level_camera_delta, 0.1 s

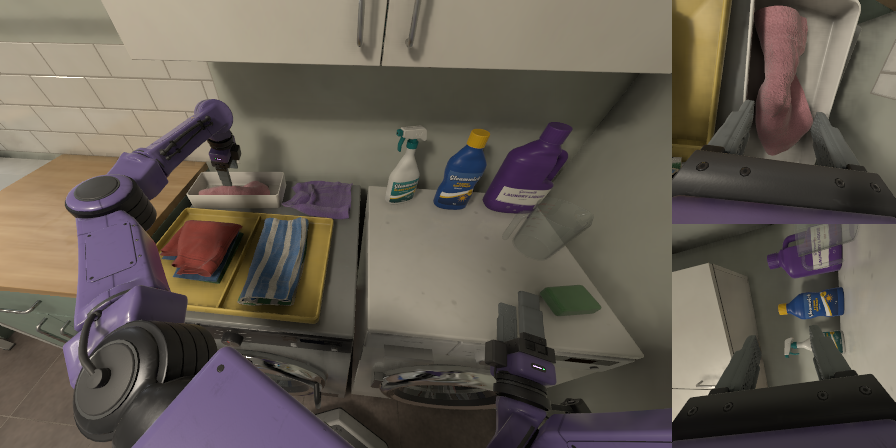R 332 422 199, 35 -17 92, 6 99 16, 59. L -349 457 671, -17 97 19, 1 -19 98, 69. Base. Head 32 46. Camera 572, 0 72 69, 100 0 0

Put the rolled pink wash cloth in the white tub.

R500500500 L532509509494501498500 B500500500
